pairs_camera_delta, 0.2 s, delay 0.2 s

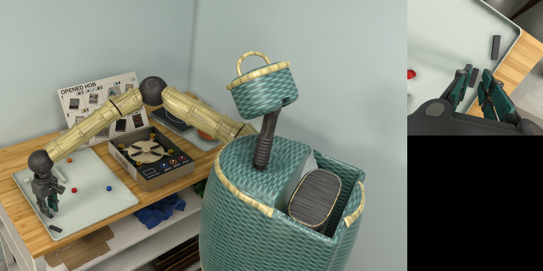R -600 282 1572, -9 82 57, -60 41 -69, 24. Base. Camera 1233, 10 -82 -57

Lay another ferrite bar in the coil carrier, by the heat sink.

position x=-1 y=+20 z=+13 | base forward=+0 left=+0 turn_left=+0.0
